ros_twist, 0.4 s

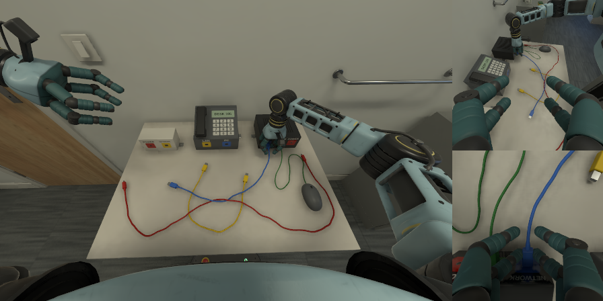R 521 -201 51, -11 0 -99, -2 100 0, 19, tips 19 -18 131, 19 17 131, -19 13 131, -19 -13 131. L 410 239 372, 9 -82 -57, -99 -13 2, 51, tips 19 33 131, 19 -34 131, -19 -34 131, -19 34 131. Base. Head -2 53. Camera 128 -1 571, 60 -2 -80, -3 -100 0

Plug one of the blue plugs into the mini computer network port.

right_twist: {linear: {x: -0.032, y: -0.010, z: 0.081}, angular: {x: -0.01, y: -0.14, z: 0.00}}
right_gripper: {position: 0.031}
right_thumb: {thumb_x: 0.000, thumb_y: -0.020, thumb_z: 0.000}
right_index: {index_x: 0.000, index_y: 0.020, index_z: 0.000}
right_middle: {middle_x: 0.000, middle_y: 0.128, middle_z: 0.090}
right_ring: {ring_x: 0.000, ring_y: -0.126, ring_z: 0.090}
left_twist: {linear: {x: -0.001, y: 0.000, z: 0.001}, angular: {x: 0.00, y: 0.00, z: 0.00}}
left_gripper: {position: 0.051}
left_thumb: {thumb_x: 0.000, thumb_y: 0.000, thumb_z: 0.000}
left_index: {index_x: 0.000, index_y: 0.000, index_z: 0.000}
left_middle: {middle_x: 0.000, middle_y: 0.000, middle_z: 0.000}
left_ring: {ring_x: 0.000, ring_y: 0.000, ring_z: 0.000}
cmd_vel: {linear: {x: -0.001, y: 0.000}, angular: {z: -0.001}}
head: {pan: 0.00, tilt: 0.00}
